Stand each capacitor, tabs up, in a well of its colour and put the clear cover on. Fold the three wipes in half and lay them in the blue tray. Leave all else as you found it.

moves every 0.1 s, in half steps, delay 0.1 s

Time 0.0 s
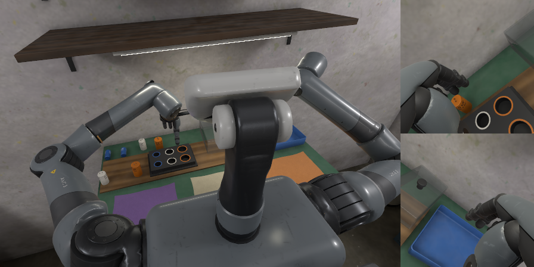C537 R569607425500600499475501597096t517487622i529606624m506607625r482607621e629606347 L469634426500600499525499403096t517513622i529394623m506393625r482393621e408594343

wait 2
Lr501511501
Lr504542495
Lr505563468
Lr504550450
Lr501523458
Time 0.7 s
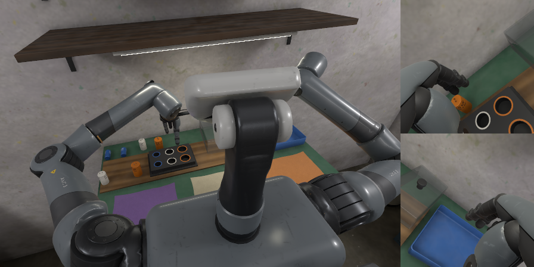C537 R569607425500600499475501597096t517487622i529606624m506607625r482607621e629606347 L469634426500600499525499403096t517513622i529394623m506393625r487450602e408594343

hold
Lr500501493
Lr500499495
L496500497r500499496
L491502495m500501500
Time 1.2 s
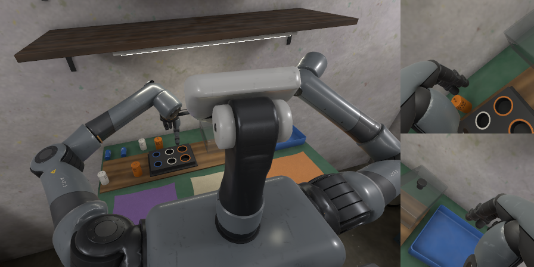C537 R569607425500600499475501597096t517487622i529606624m506607625r482607621e629606347 L469634426500600499525499403096t517513622i529394623m506393625r487460568e408594343

L481504494500498500500t500497501i500501500m500502500
L469506491500496500500t500488503i500505502m500506501r500500498
L457510486500494500500t500496501i500504501m500504500r500500499
L446514480500492500500t500489502i499509502m500508500r500500499
L437516476500492500500t500500499i500503500m500501500r500500501
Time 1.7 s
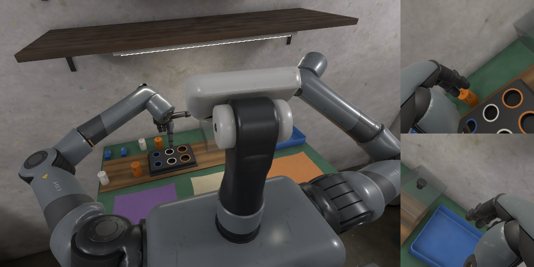C537 R569607425500600499475501597096t517487622i529606624m506607625r482607621e629606347 L459636422500600500530500404088t517505624i528400625m506399625r487460566e402594337

L427516474500492500500t500496501i500501500m500501500
L421518472500490500500t500486501i500505501m500506500r500500499
L421518472500490500500t500499500i500501500m500502500r500500501
L422520474500490500500t500501499i500502500m500504500r500500501
L424522473500490500500t500504499i500501499m500504500r500500501
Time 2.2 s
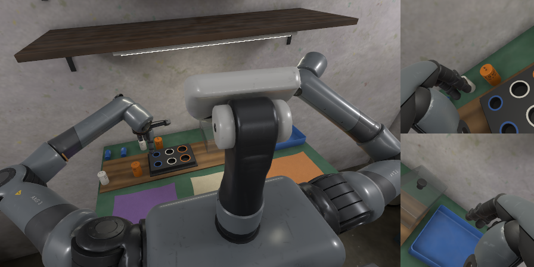C537 R569607425500600499475501597096t517487622i529606624m506607625r482607621e629606347 L441641416500600500537500407076t517497625i528405626m506404625r487460566e394594325

L435528477500492500500t500500499
L448534481t500498499i500502499m500505499
L464538486500498500500t500497500i500503500m500504500
L476538492t500496500i500504500m500503500
L484530495t500496500i500502500m500502500
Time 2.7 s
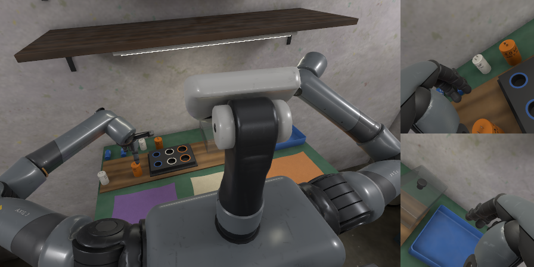C537 R569607425500600499475501597096t517487622i529606624m506607625r482607621e629606347 L426649410500600500542500409071t517497624i528408625m506411625r487460567e388594313

L489520496t500485499i500507500m500507499r500500498
L495512498t500499500i500501500m500501500r500500499
Lt500503500i500501500r500500501
L500500500t500507500r500500501
hold
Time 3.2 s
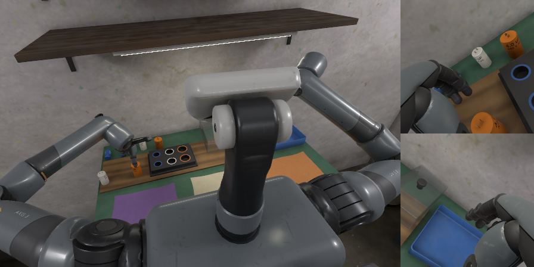C537 R569607425500600499475501597096t517487622i529606624m506607625r482607621e629606347 L424653410500600500542500409063t517492624i527412625m506413625r487460567e388595311

Lt500501500i500501500
L500502500
L499508498t500499500m500501500
L501518497
L500528496t500489500i500505500m500505500r500500499
L500532496t500497500i500502500m500503500r500499500
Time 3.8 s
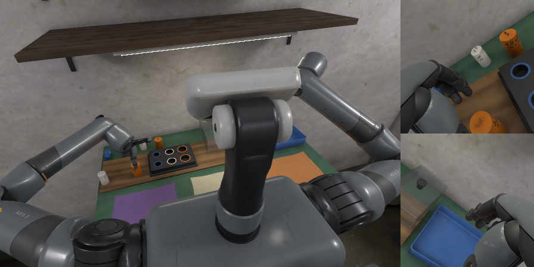C537 R569607425500600499475501597096t517487622i529606624m506607625r482607621e629606347 L424655410500600500542500409064t517494624i527413625m506413625r487460567e388595311

L501532497t500493500i500503500m500504500r500500499
L500528500t501487499i499508500m500508499r500500497
L500524500t500498500i500502500m500502500r500501500
L500518500t500505500m500499500r500500501
L500512500r500500502
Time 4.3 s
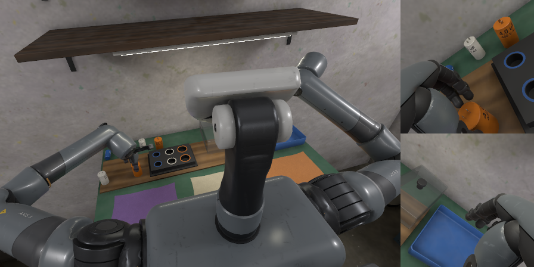C537 R569607425500600499475501597096t517487622i529606624m506607625r482607621e629606347 L424664409500600500542500409046t517482623i527420625m506420624r487460565e388599311

L500506500i500499500
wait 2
Lt500499500
Lt500494500i500505500m500505500
hold
Lt500495500i500505500m500505500
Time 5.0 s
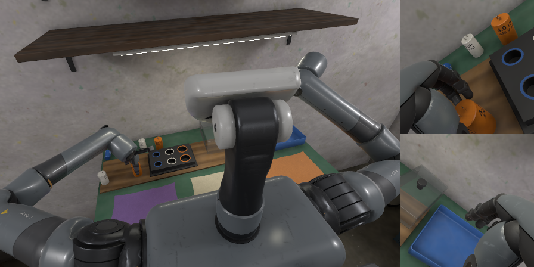C537 R569607425500600499475501597096t517487622i529606624m506607625r482607621e629606347 L424665409500600500542500409051t517487624i527419625m506419624r487460567e388599312

Lt500496500i500505500m500505500
Lt500496500i499505500m500505500
Li499505500m500505500
Lt500496500i499506500m500505500
Lt500496500i499506500m500505500
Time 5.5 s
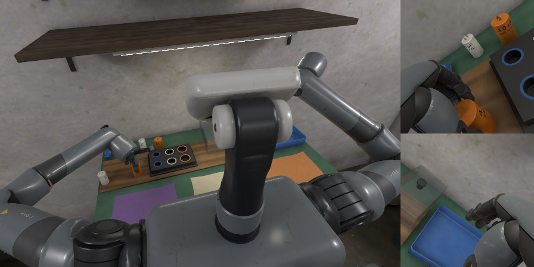C537 R569607425500600499475501597096t517487622i529606624m506607625r482607621e629606347 L424665409500600500542500409036t517480624i526428625m506428624r487460567e388599312

Lt500501500i500501500m500505500
Lt500497499i500502499m500500499
Lt500492499i500504499m500501499r500500498
Lt501487498i500506499m500503499r500500497
Lt501489498m500504499r500500497
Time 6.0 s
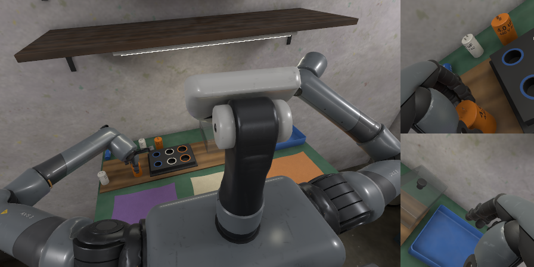C537 R569607425500600499475501597096t517487622i529606624m506607625r482607621e629606347 L424665409500600500542500409033t517480624i526430625m506431624r487460566e388599312

Lt501489498i499507499m500505499r500500497
Lr500500497
Lr500500497
Lt501488498i499508498m500505498r500500497
L499496498r500500497
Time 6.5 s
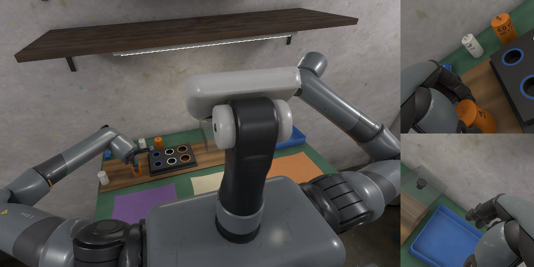C537 R569607425500600499475501597096t517487622i529606624m506607625r482607621e629606347 L424665409500600500542500409031t517478624i526430625m506431624r487460561e388599312

L499490498r500499497
L500474500t502487497
L502460499
L504448500r500499499
L508440503
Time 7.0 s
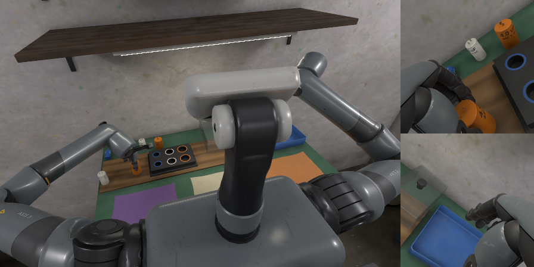C537 R569607425500600499475501597096t517487622i529606624m506607625r482607621e629606347 L424659409500600500542500409031t517478623i526431625m506431624r487459557e388596311

L527448509
L555470517
L578488526
L586496529
L588500528
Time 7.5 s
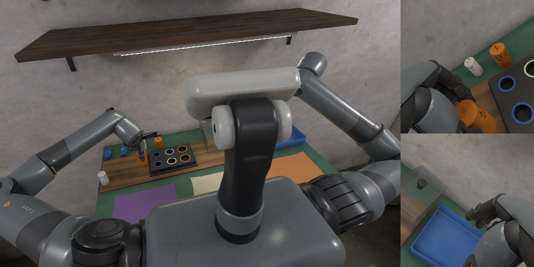C537 R569607425500600499475501597096t517487622i529606624m506607625r482607621e629606347 L435649413500600500542500409031t517478623i526431625m506431624r487458557e391596319

L589500527
L588500530
L588500530
L585500527
L579500524
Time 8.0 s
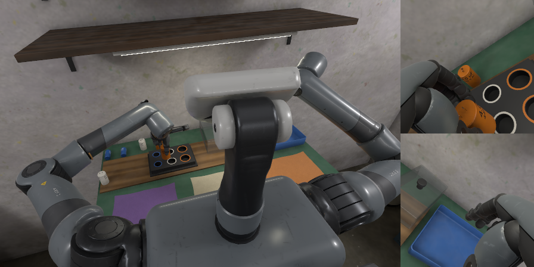C537 R569607425500600499475501597096t517487622i529606624m506607625r482607621e629606347 L459650421500600500542500409031t517478623i526431625m506431624r487458557e403599337

L566502521
L551506517e540512531
L534512510
L521518505
L511518504
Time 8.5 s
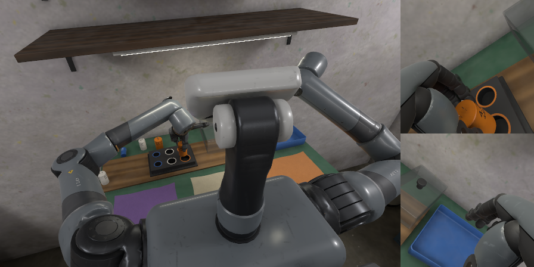C537 R569607425500600499475501597096t517487622i529606624m506607625r482607621e629606347 L475651426500600500542500409031t517478623i526431625m506431624r487458557e415602348

L503516501
L500508500
hold
L500500500
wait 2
L499500498
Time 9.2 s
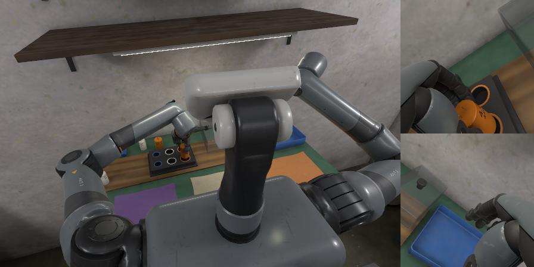C537 R569607425500600499475501597096t517487622i529606624m506607625r482607621e629606347 L477655426500600500542500409031t517478623i526431625m506431624r487458557e416603349

L499502498
L497508499
L498512501
L500514500
L500516500
L500518500
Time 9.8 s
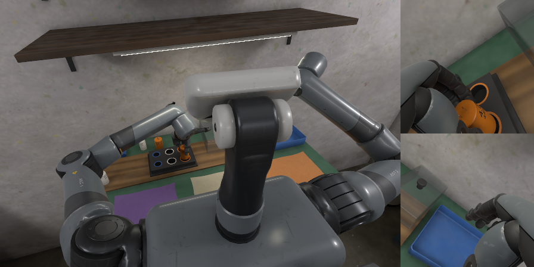C537 R569607425500600499475501597096t517487622i529606624m506607625r482607621e629606347 L477658426500600500542500409031t517478623i526431625m506431624r487458557e416605348

L500518500
L499518498
L499516498
L500510500
L500506500t503488498m500505499r500499500
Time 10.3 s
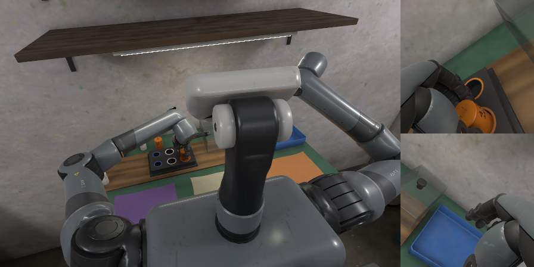C537 R569607425500600499475501597096t517487622i529606624m506607625r482607621e629606347 L476662426500600500542500409031t517478623i526431625m506431624r487458557e416606348

L500504500
hold
hold
Lt501488498m500504499
L500502500t500494499i500503499m500502499
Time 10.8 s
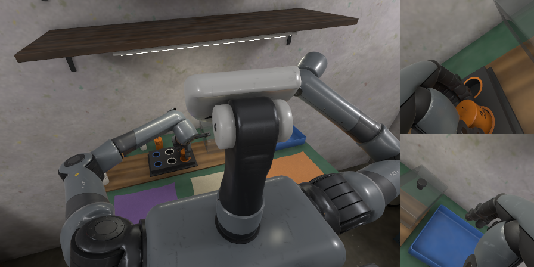C537 R569607425500600499475501597096t517487622i529606624m506607625r482607621e629606347 L476663426500600500542500409031t518479624i526431625m506432624r486457557e416606348

Lt501500500i500499500m500499500
Lt500501500
Lt500502500i500498500m500498500
Lt500502500i500498500m500498500
Lt500503500i500497500m500497500
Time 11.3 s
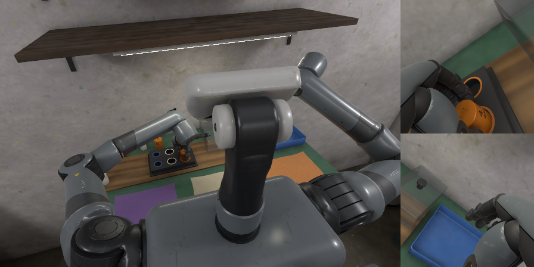C537 R569607425500600499475501597096t517487622i529606624m506607625r482607621e629606347 L476663426500600500542500409036t518481624i526428625m506429624r486457557e416607348

Lt500506500i501492500m500492500r500502504
Lt500504500r500502506
Lt499502500r500502507
Li500499500m500498500r500501506
hold
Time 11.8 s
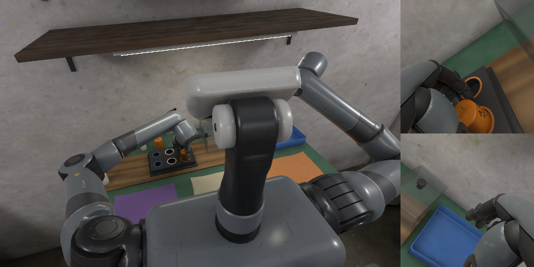C537 R569607425500600499475501597096t517487622i529606624m506607625r482607621e629606347 L476663426500600500542500409048t517486624i527421625m506422624r487460563e416607348

Lr500500502
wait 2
L500492500m500499500
L500484500t500501500i500499500m500498500
L500470500
L500458500t500503500i500498500m500498500
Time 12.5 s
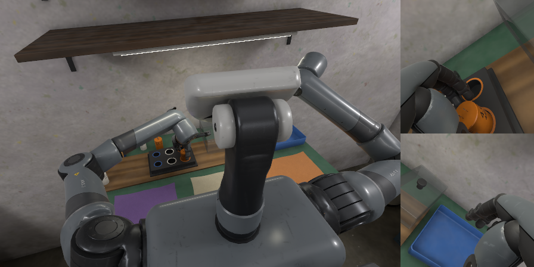C537 R569607425500600499475501597096t517487622i529606624m506607625r482607621e629606347 L476662426500600500542500409049t517486624i526421625m506420624r487460566e416606348

L496448502i500498500m500498500
L488446508i500498500m500498500
L469460527i500498500e491488495
L445480543t500502500i500498500m500498500e489500492
L433496553m500499500e489500492
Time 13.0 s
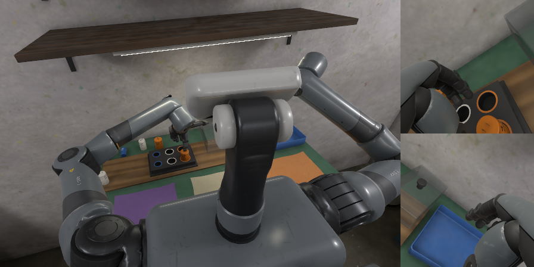C537 R569607425500600499475501597096t517487622i529606624m506607625r482607621e629606347 L473649429500600500541500409054t517489624i527418625m506418624r487460566e415601348

L430498557i500499500m500499500
L432500556i500499500m500499500
L431500554t500501500i500499500
L435500553i500499500m500499500
L443500546t500501500i500499500m500499500
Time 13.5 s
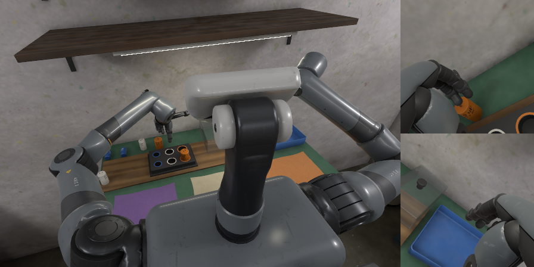C537 R569607425500600499475501597096t517487622i529606624m506607625r482607621e629606347 L455649444500600500541500409058t516490624i527416625m506416624r487460566e414600347

L453508537
L465516529
L474520520
L484522512
L490520507
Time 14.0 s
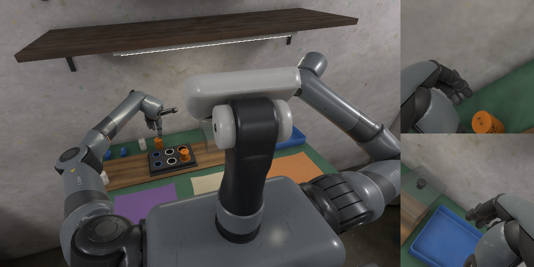C537 R569607425500600499475501597096t517487622i529606624m506607625r482607621e629606347 L442652454500600500542500409059t516491624i527415625m506415624r487460566e417601349

L494514505
hold
hold
hold
hold
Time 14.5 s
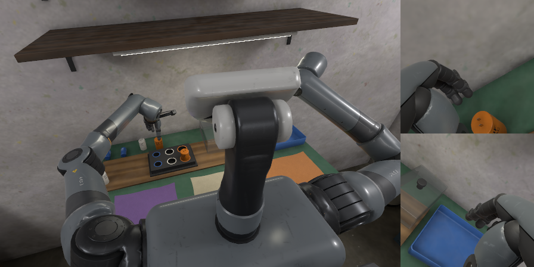C537 R569607425500600499475501597096t517487622i529606624m506607625r482607621e629606347 L441655455500600500542500409059t516491624i527415625m506415624r487460566e417602349

L500504500
L500512500t500498500i500502500m500502500
L500522500t501496500i500501500
L500528500t500498500i500501500
L500532500t500498500i500501500
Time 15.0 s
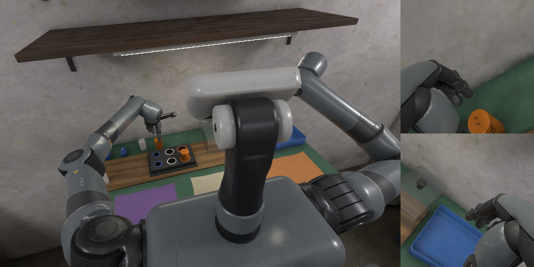C537 R569607425500600499475501597096t517487622i529606624m506607625r482607621e629606347 L441658455500600500542500409056t517489624i527416625m506417624r487460566e417603349

L500532500t500494500i500504500m500503500r500500499
L500528500t501500500i500500499m500501500r500500501
L499522498t500496500i500502500m500503500r500500499
L500514500t500502500m500501500r500500501
L500508500
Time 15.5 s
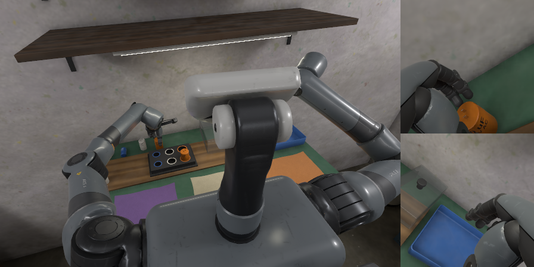C537 R569607425500600499475501597096t517487622i529606624m506607625r482607621e629606347 L441666455500600500542500409050t517485624i527419625m506419624r487460566e418606350

L500504500t500502500
hold
hold
Lt500497500i500503500m500503500
Lt500495500i500505500m500505500
Li500505500
